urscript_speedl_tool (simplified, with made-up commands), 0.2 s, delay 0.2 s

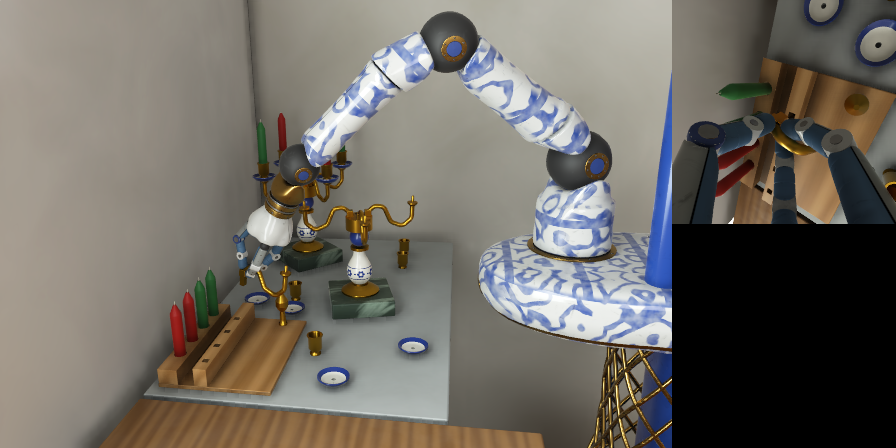R -182 452 1137, -44 87 23, 76 49 -41, 4, tips 0 -18 146, 4 3 146, -6 4 146. Base. Camera 1395, -1 30 95, 100 3 0

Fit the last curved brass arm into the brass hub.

speedl(in_tool([0.076, -0.041, -0.083, -0.06, 0.67, 1.23]), a=5)
rq_move(255)
set_thumb([0.000, 0.000, 0.000])
set_index([0.000, 0.000, 0.000])
set_middle([0.000, 0.000, 0.000])
set_base([0.000, 0.000, 0.00])
